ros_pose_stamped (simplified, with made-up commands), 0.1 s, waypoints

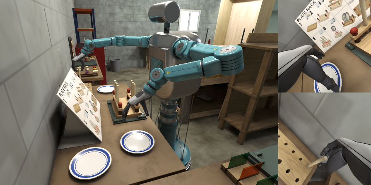R 661 -351 171, 0 0 -100, 100 10 0, 24, tips 15 27 124, 24 66 125, 7 66 125. L 401 369 106, 0 0 -100, -100 0 0, 96, tips 15 12 123, 21 -106 124, 4 -106 125. Base. Camera 605 1008 516, -30 -87 -39, -95 32 1
right_pose: {position: {x: 0.6606, y: -0.3509, z: 0.1708}, orientation: {x: -0.672, y: -0.740, z: 0.000, w: 0.001}}
right_gripper: {position: 0.0239}
right_thumb: {thumb_x: 0.0149, thumb_y: 0.0271, thumb_z: 0.1243}
right_index: {index_x: 0.0240, index_y: 0.0662, index_z: 0.1253}
right_middle: {middle_x: 0.0065, middle_y: 0.0660, middle_z: 0.1249}
left_pose: {position: {x: 0.4011, y: 0.3691, z: 0.1056}, orientation: {x: 0.708, y: -0.706, z: -0.001, w: 0.001}}
left_gripper: {position: 0.0960}
left_thumb: {thumb_x: 0.0152, thumb_y: 0.0120, thumb_z: 0.1231}
left_index: {index_x: 0.0212, index_y: -0.1057, index_z: 0.1242}
left_middle: {middle_x: 0.0041, middle_y: -0.1062, middle_z: 0.1253}
base: {forward: 0.0000, left: 0.0000, turn_left: 0.000}

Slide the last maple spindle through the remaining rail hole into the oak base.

right_pose: {position: {x: 0.6605, y: -0.3510, z: 0.1701}, orientation: {x: -0.672, y: -0.740, z: 0.000, w: 0.002}}
right_gripper: {position: 0.0129}
right_thumb: {thumb_x: 0.0149, thumb_y: 0.0331, thumb_z: 0.1243}
right_index: {index_x: 0.0240, index_y: 0.0612, index_z: 0.1253}
right_middle: {middle_x: 0.0065, middle_y: 0.0620, middle_z: 0.1249}
left_pose: {position: {x: 0.4012, y: 0.3694, z: 0.1060}, orientation: {x: 0.707, y: -0.707, z: 0.000, w: 0.000}}
base: {forward: 0.0000, left: 0.0001, turn_left: 0.000}
